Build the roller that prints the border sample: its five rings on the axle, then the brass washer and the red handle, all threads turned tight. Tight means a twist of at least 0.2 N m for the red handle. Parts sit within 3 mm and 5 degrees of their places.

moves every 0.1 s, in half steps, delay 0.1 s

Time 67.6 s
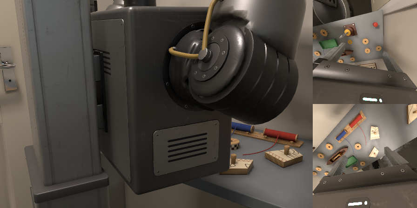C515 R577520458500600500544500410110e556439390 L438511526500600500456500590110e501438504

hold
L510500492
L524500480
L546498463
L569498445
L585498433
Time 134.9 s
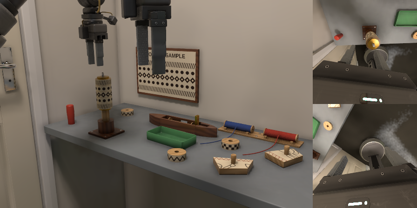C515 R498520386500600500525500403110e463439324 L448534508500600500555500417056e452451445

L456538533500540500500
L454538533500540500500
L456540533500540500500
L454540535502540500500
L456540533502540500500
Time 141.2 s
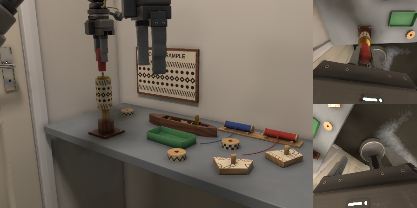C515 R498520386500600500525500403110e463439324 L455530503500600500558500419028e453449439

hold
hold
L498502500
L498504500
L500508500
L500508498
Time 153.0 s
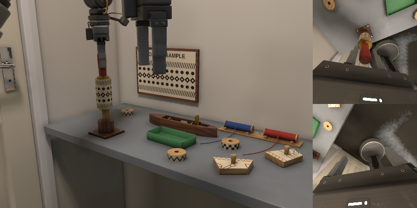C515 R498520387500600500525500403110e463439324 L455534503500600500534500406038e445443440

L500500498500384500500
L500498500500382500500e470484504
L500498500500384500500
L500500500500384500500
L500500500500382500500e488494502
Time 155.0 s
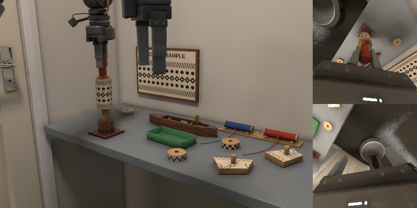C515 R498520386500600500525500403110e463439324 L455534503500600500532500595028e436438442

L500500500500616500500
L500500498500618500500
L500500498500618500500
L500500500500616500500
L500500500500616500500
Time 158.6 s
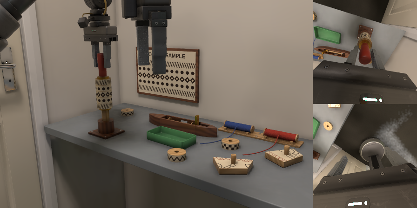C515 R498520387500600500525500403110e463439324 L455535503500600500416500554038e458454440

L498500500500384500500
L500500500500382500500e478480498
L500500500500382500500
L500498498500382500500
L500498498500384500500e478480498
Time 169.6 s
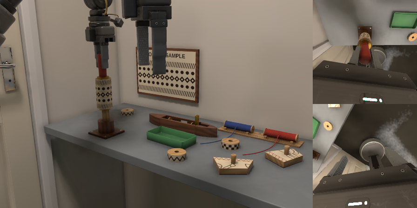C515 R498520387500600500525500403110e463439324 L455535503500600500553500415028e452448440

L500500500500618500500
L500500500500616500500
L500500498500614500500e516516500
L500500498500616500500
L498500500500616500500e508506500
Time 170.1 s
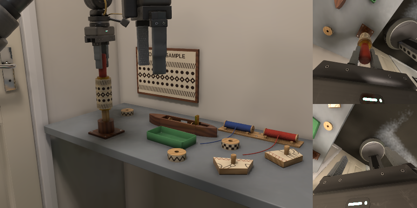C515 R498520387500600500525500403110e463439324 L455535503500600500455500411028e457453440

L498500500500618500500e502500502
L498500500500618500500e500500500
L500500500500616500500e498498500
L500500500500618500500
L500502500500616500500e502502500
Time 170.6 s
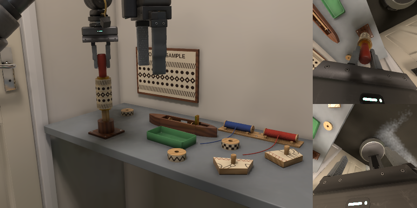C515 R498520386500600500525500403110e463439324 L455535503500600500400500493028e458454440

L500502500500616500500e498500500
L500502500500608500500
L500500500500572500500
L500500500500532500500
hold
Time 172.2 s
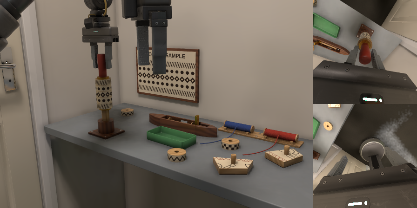C515 R498520387500600500525500403110e463439324 L455535503500600500406500533038e457453440

L502498500500404500500e482482498
L500500500500404500500
L498500500500404500500
L500498500500404500500
L500498500500410500462e482482498
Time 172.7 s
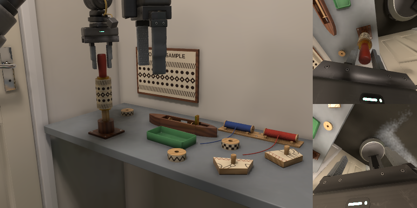C515 R498520387500600500525500403110e463439324 L455535503500600500413500451038e453449440

L500500500500444500500
L500500498500488500500
L500500498500544500500
L500500500500586500500
L500500500500608500500e518516498
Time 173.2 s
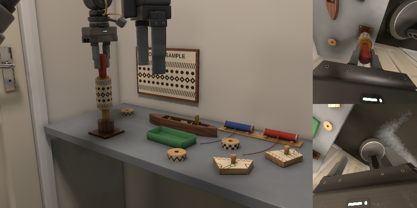C515 R498520387500600500525500403110e463439324 L455535503500600500432500427029e452448440

L500500500500608500500
L500500498500582500500
L500500498500552500500
L500500498500526500500
L500500500500510500500
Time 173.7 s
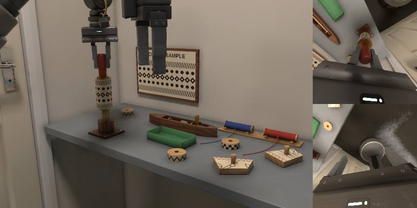C515 R498520387500600500525500403110e463439324 L455535503500600500400500490029e456451440

hold
hold
L500500500500538500500
L500500500500574500500e508510502
L500500500500592500500
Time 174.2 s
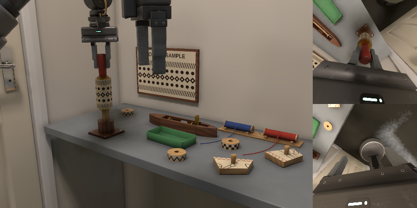C515 R498520386500600500525500403110e463439324 L455535503500600500400500506029e456452440

L500500500500590500500
L500500500500570500500
L498500498500548500500
L498500498500524500500
L498500500500510500500
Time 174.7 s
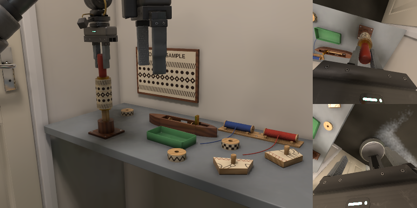C515 R498520387500600500525500403110e463439324 L455535503500600500424500564029e459455440

hold
hold
L500500500500502500514
hold
hold
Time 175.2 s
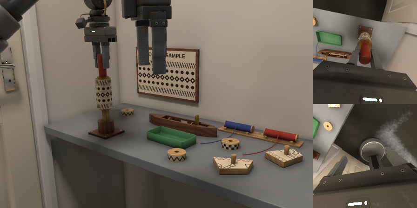C515 R498520386500600500525500403110e463439324 L455535503500600500426500567038e459455441

hold
L500492500500500500514
L500476500
L500452500e474470492
L498426498e452448487
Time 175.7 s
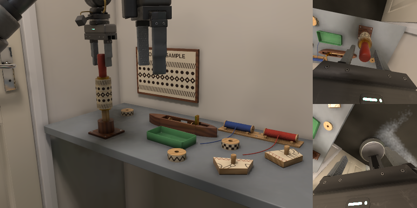C515 R498520387500600500525500403110e463439324 L455532503500600500426500568056e458454440

L492416490e440438481
L482422478e448448471
L470438462e468462458
L459456446e485472442
L455470441e493480440
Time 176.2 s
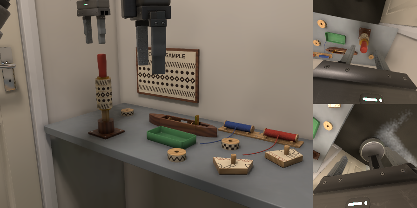C515 R498520387500600500525500403110e463439324 L451514498500600500426500568056e447442434

L463480454e497488454
L476488472e498494472
Le500496488
hold
hold
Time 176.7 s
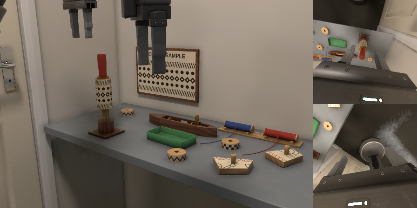C515 R498520386500600500525500403110e463439324 L444510489500600500426500568056e446439424

hold
hold
hold
hold
hold
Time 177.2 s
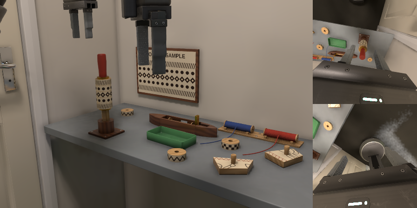C515 R498520386500600500525500403110e463439324 L444510489500600500426500568056e446439424

hold
hold
hold
hold
hold
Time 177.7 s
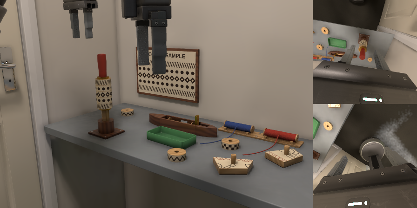C515 R498520386500600500525500403110e463439324 L444510489500600500426500568056e446439424

done
